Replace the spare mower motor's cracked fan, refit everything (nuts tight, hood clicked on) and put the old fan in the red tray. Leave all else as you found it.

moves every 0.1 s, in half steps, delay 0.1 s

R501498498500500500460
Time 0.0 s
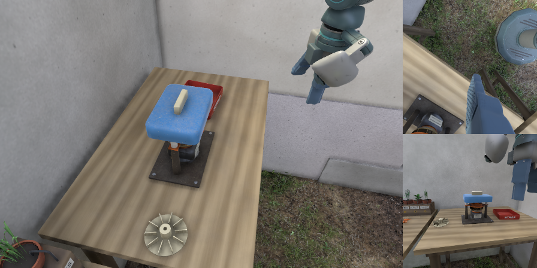C544 R567599382500600501514501401090e599470319

R500494497500518500460
R495488496500546500460
R491484492500572500460
R486480491500590500469
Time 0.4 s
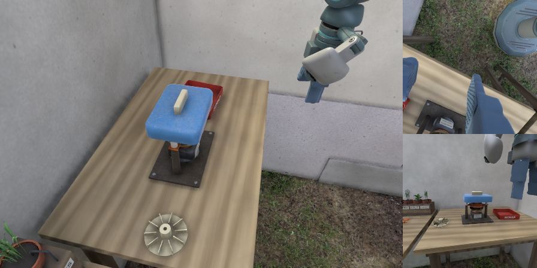C544 R566598381500600500490500400056e599470318

R486478491500600500500
R486478491500602500500
R486480491500602500500
R486480491500602500500
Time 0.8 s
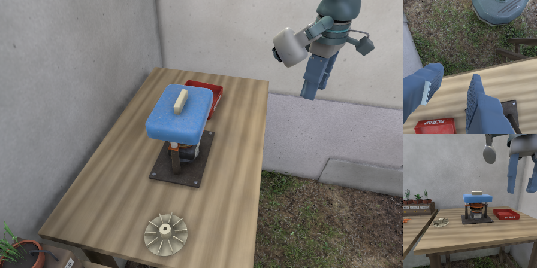C544 R562594380500600500425500433038e599468316

R486478491502602501500
R486478491502604501500
R488478490500604500500
R486478491500602500500
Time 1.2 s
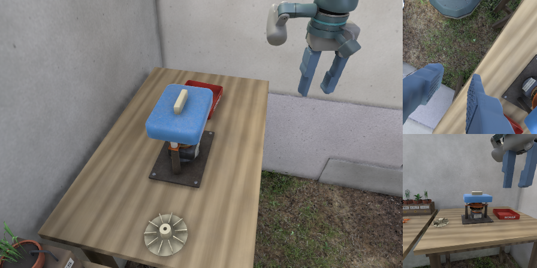C544 R559590378500600500400500506038e598467313

R486480491500602500500
R486480491500602500500
R489480491500592500500
R492484494500574500500
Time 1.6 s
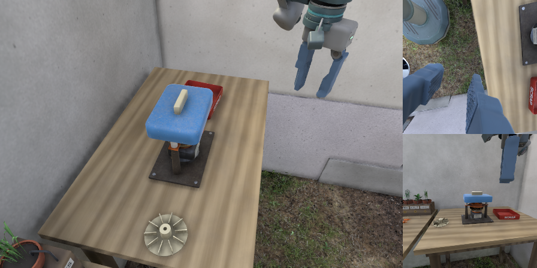C544 R556587377500600500426500567038e598466311

R495488496500546500500
R498494499500518500500
R501498498500504500500
hold
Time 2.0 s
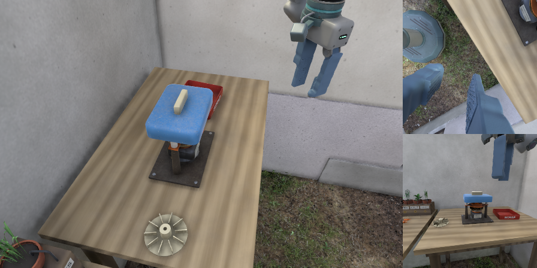C544 R554584377500600500456500590038e598466310

hold
B499498502
R504496498 B496492509
B493484518
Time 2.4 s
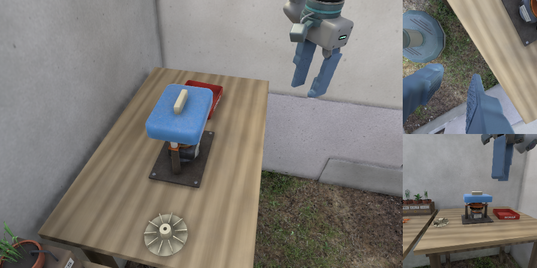C544 R554585376500600500455500589038e597466311

B490476526
B487469534
R501498498 B484462542
B482456549
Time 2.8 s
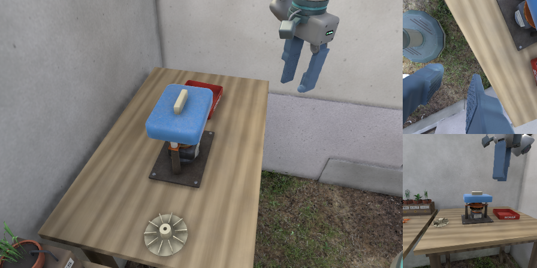C544 R548585381500600500447500585038e597466318

B480450555
B478445560
B476441565
B475438568
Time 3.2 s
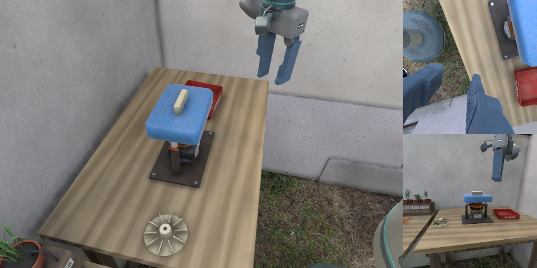C544 R536585387500600500435500576038e594466333

B475436570
B475434572
B475434572
B475436570
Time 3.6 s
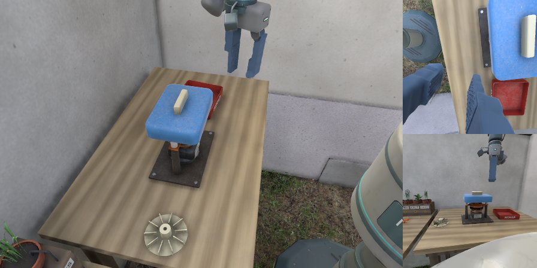C544 R516585393500600500419500559038e586466352

B476438568
B477440565
B478444561
B479450556
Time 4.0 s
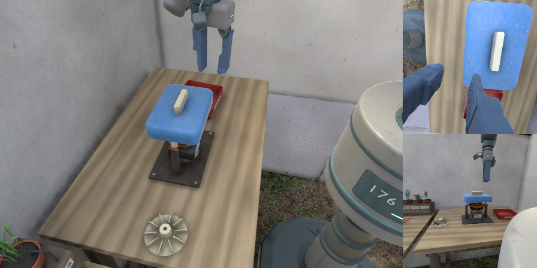C544 R498585395500600500409500541038e575466369

B481455550
B484461543
B487468535
B490476527
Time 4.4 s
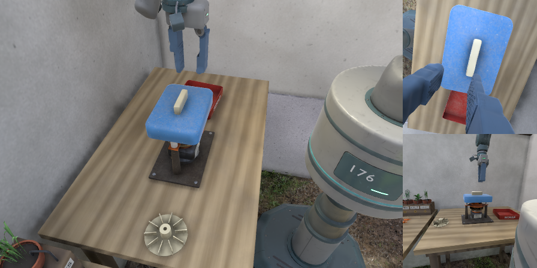C544 R486585394500600500404500528038e565465380

B493484518
B496491510
hold
hold
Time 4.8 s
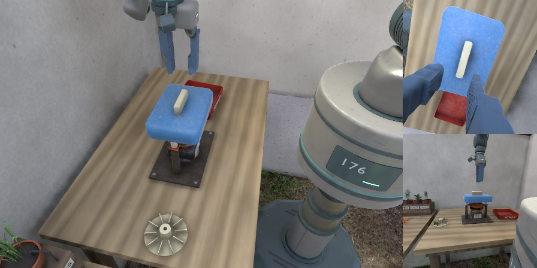C544 R482584393500600500403500523038e560465384

hold
R504516498
R503538493
R506562487
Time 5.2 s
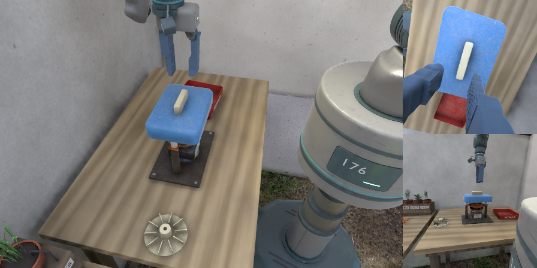C544 R482587392500600500403500523038e560466384

R507576485
R506568489
R504550495
R504534498
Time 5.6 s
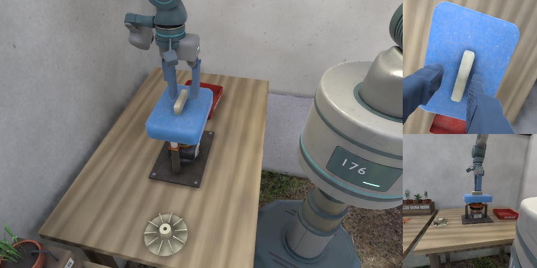C544 R482602389500600500403500523038e552471383

R504522498
R506514499
R507508501
R506502499
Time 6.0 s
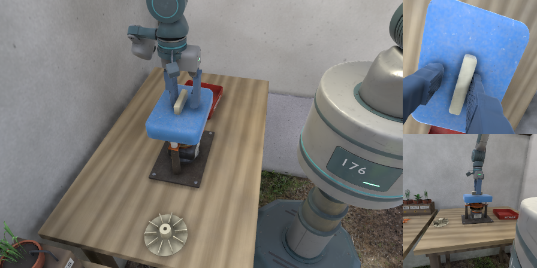C544 R483607389500600500403500523038e549474383

R506500499
hold
hold
R504500501501500498462
hold
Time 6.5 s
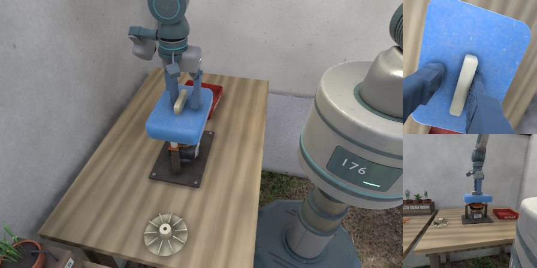C544 R483608389500600500403500523038e549474383

hold
hold
hold
hold
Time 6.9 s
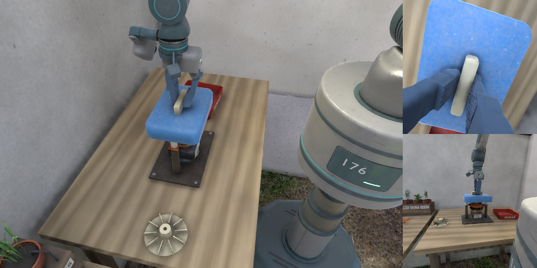C544 R483608389500600501403499523015e549474383

R502488501
R502468501
R502446501
R504442501
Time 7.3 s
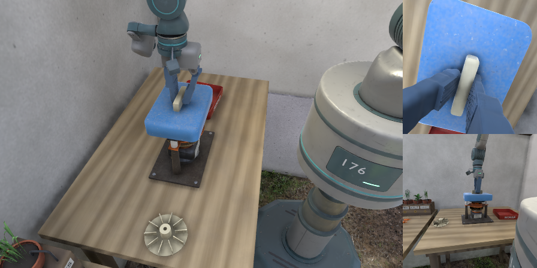C544 R483604389500600501403500523015e550472383

R512450507
R525468520
R546484542
R569490564
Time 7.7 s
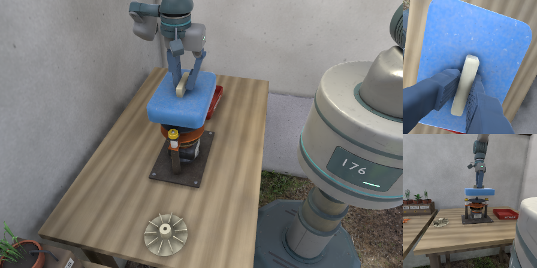C544 R486596392500600501403500523015e557468383

R586492578
R593496583500500500500
R591502584
R593508586
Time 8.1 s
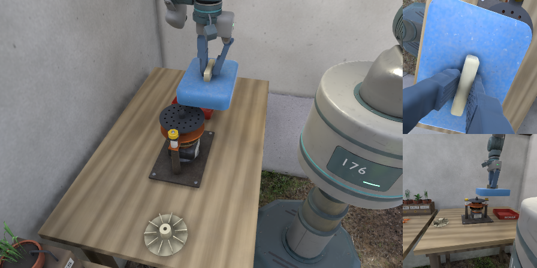C544 R505595409499600500403499523015e567462390

R593516586
R591522584
R585534579
R577550570
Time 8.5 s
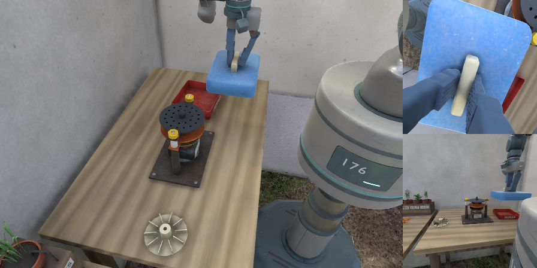C544 R522598425499600500403500523015e575460398

R557556551
R531550528
R512534510
hold
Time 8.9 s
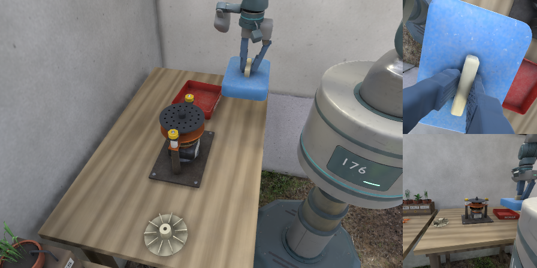C544 R534611437500600500403500523015e573463407

hold
hold
hold
hold
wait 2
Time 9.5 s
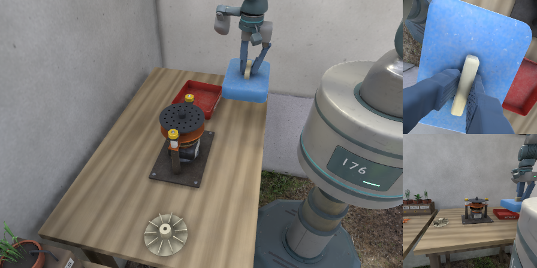C544 R534612437500600500403500523015e572464408

hold
R502500501
R502510501e499514502
R501524498e501528498
R503538497e500540500
R503546500e493546505
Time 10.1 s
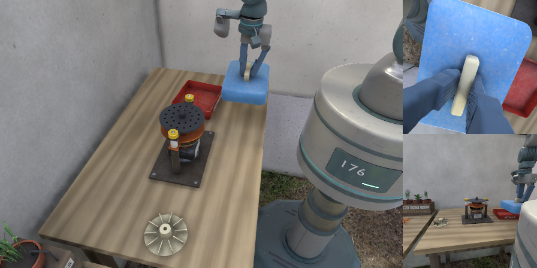C544 R534614437500600500403500523015e572467409

R503546500e493546505
R501540498e499542502
R501538498e499542502
R503538500e499542502
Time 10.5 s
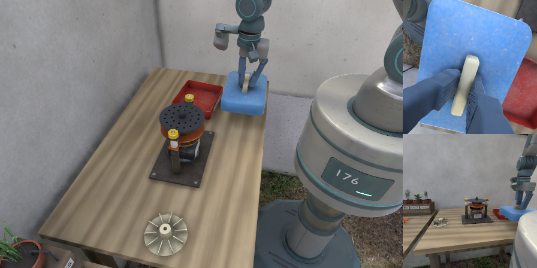C544 R534624437500600500403500523015e571477409

R503536500e502542501
R503536500e500542500
R501536498e500540500
R501538498e499542502
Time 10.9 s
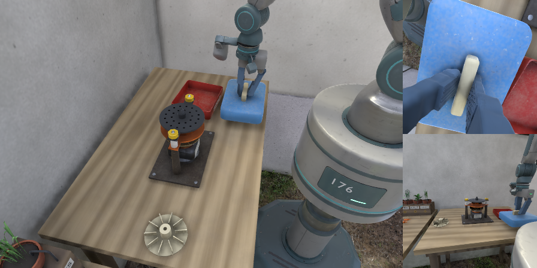C544 R534634437500600500403500523015e571486409

R500536500e500540500
R502526501e508536496
R503512500e508522496
hold
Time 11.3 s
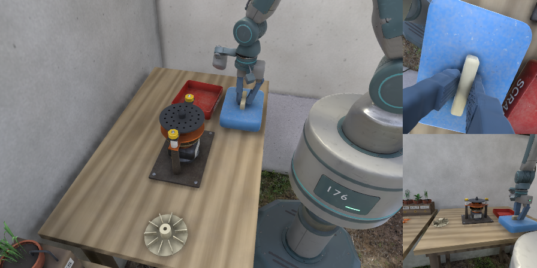C544 R534642437500600500403500523015e572494409

hold
hold
hold
hold
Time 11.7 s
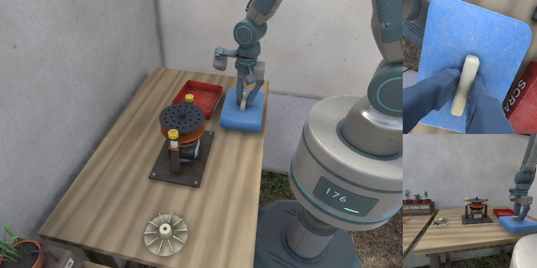C544 R534643437500600500403500523015e572495408

R501506498
R500512500
R500512500
R501508498499500502500
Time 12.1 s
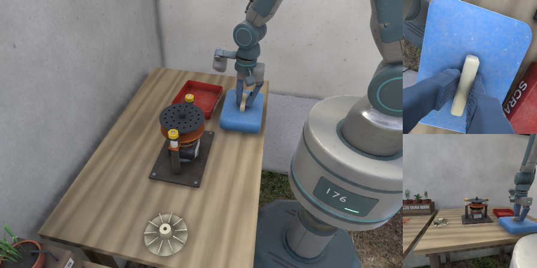C544 R534644437500600500403500523015e571496409

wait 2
R501500498
hold
R503502500498500499523
hold
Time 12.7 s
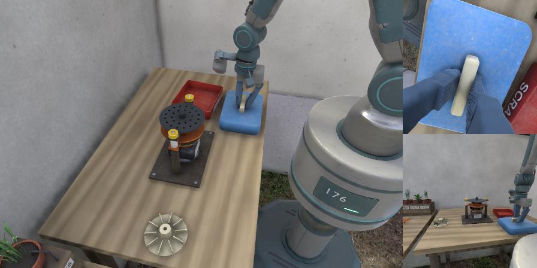C544 R534645437499600500403499523015e570497410

hold
hold
R501500498
R497498500
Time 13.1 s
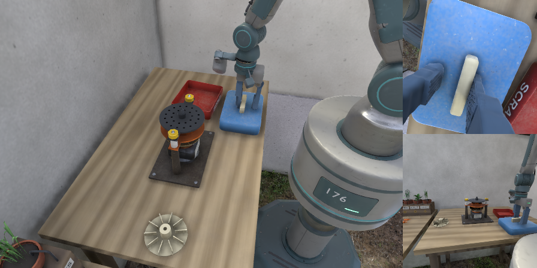C544 R534646437500600500403500523038e570497410

R496494502
R497478500
R501456498
R501434496502502501500
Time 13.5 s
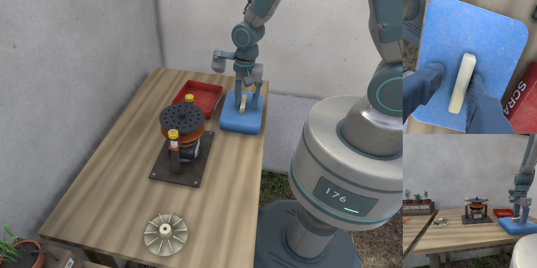C544 R533644437500600500403500523038e571496409

R496416492502504501500
R484402479499508502500
R471398463499512502500
R458408448500520503500
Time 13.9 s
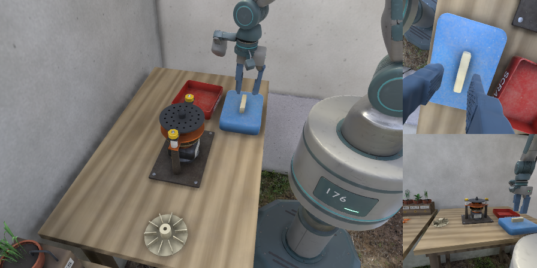C544 R532629435499600501403499525038e582489400

R446422433500526503500
R436440423500530503500
R429454416500532503500
R427468412502534504500
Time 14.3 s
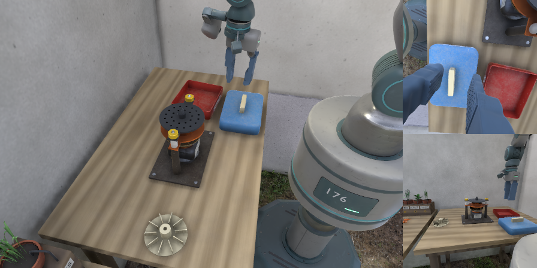C544 R520609421497600502410497543038e589485389

R425478411502536504500
R424488410501536506500
R422496409501536506500
R425502408502536504500
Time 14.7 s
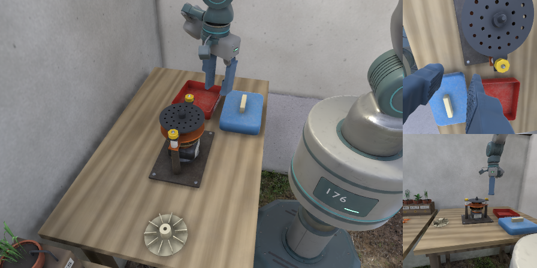C544 R503604402495600505424493565038e584486384

R425506408502536504500
R428510414503534505500
R436514423502530504500
R451512443500522503500
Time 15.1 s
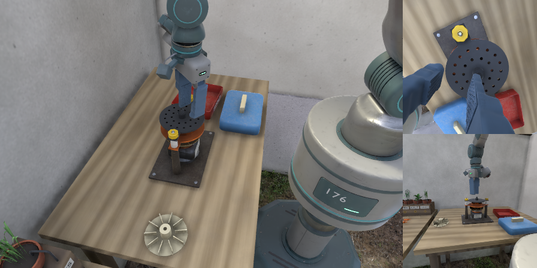C544 R486605382494599509444489582038e571490377

R469508462500514503500
R487502481500508503500
hold
hold
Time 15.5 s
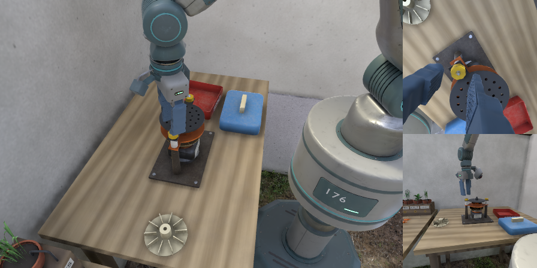C544 R479607373494599511455488588038e564494373

hold
hold
R503512500
R503526500501500498500
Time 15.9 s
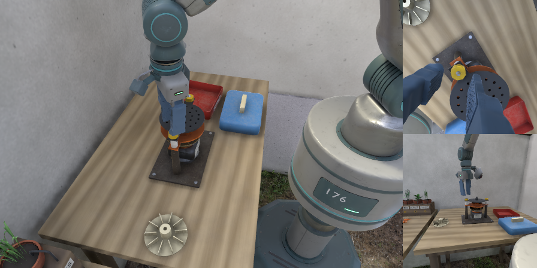C544 R479607373494599511455488589038e564494373

R503530500
R502526501
R504520501
R504514501
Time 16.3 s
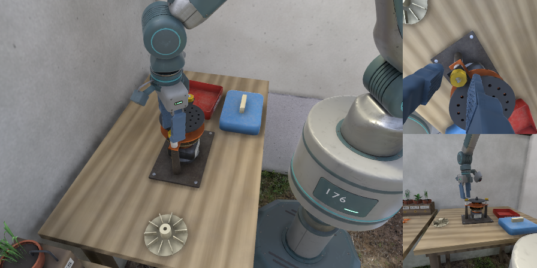C544 R478613373495599511455488588038e561496373

R504508498
R503504497
R503502497
hold
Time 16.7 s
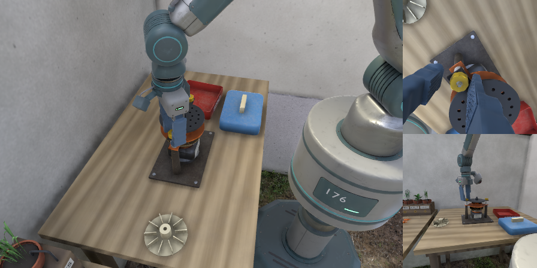C544 R479617373495599511455488588038e560497373

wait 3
R504496501
hold
R504496501
hold
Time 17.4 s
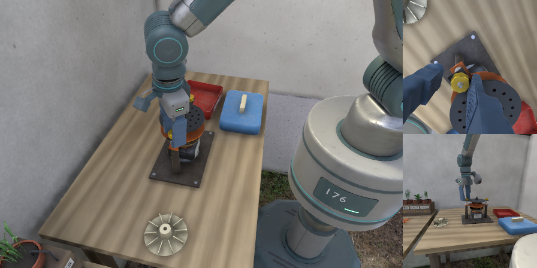C544 R479617373495599511455488588038e560497372

hold
R504496501498500499462
hold
hold
R502498501
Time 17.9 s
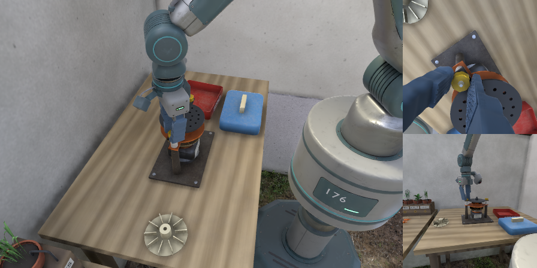C544 R479617373496599511455489589024e560497373

hold
hold
R499498502499484502500
R496498499499456502500
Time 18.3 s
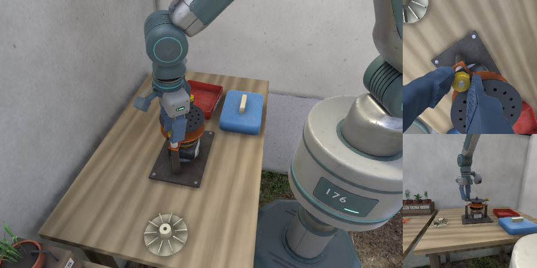C544 R479617372495599511454488588024e560497373

R495498496499426502500
R493498492499400502500
R495498491499388502500
R497496487499386502500
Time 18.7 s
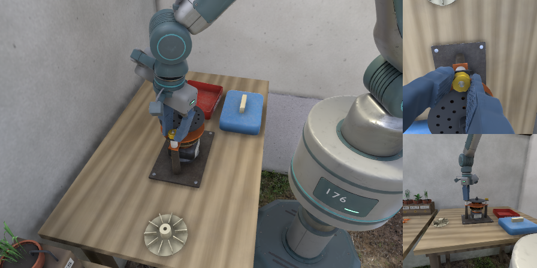C544 R478617371490599506412488546024e561496373

R500496487499386502500
R504496485497384500500
R507496485497384500500
R510496488499386502500
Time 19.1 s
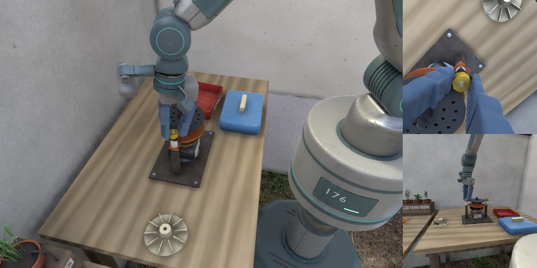C544 R477616368489599496408488463024e562496375

R513496490499386502500
R515496491497384500500
R518496494497384500500
R518496497497386500500
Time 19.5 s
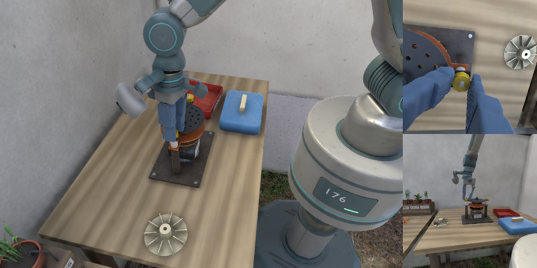C544 R479616367497599489469489406023e560497376

R518496499497386500500
R519496502497386500500
R518496507497386500500
R517496508497384500500
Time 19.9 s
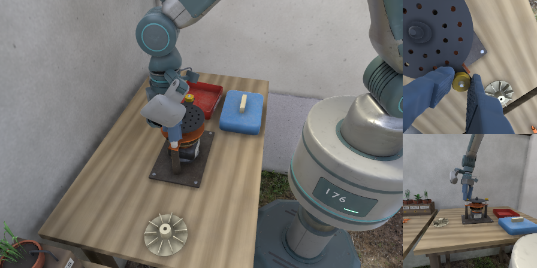C544 R482616367506599490552489415023e558498376

R514496511498384499500
R511496514498386499500
R509496515498386499500
R506496515501386498500
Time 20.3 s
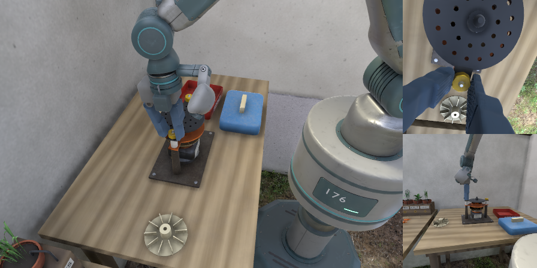C544 R484616369511599498598489485023e557499375

R503496515501386498500
R500496516500386500500
R496496515500384500500
R493496512500384500500
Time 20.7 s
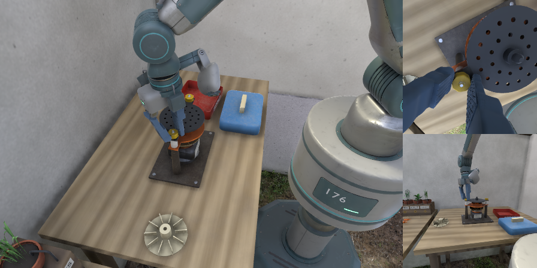C544 R483616371509599507575489565024e557499373

R492496509500396500500
R494496508500414500500
R496496505500442500500
R500496503500474500500
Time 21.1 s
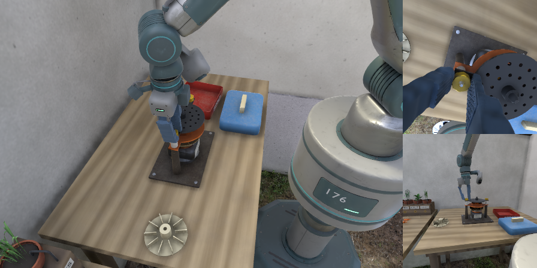C544 R481616373502599512514488598024e558498372

hold
hold
R503496503500500500511
hold
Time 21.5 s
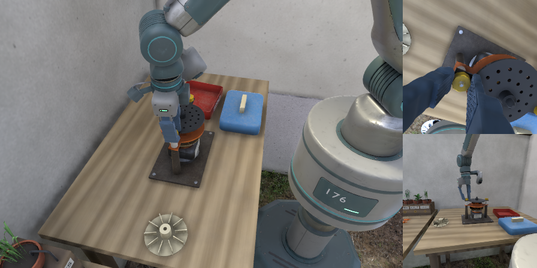C544 R481616373502599512508488599024e559498372

hold
hold
R503498500500504500500
R506498502500522500500
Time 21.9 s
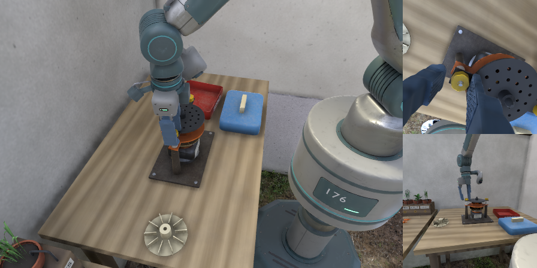C544 R481616373502599512508488599035e559498373

R509498505500544500500
R512496502502574501500
R514496496502598501500
R513498490499608502500
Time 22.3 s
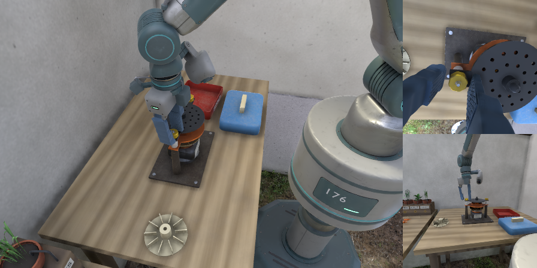C544 R482616373505599511540488591035e558498373

R512498489499610502500
R512496489500610500500
R509496486500610500500
R504498485500610500500
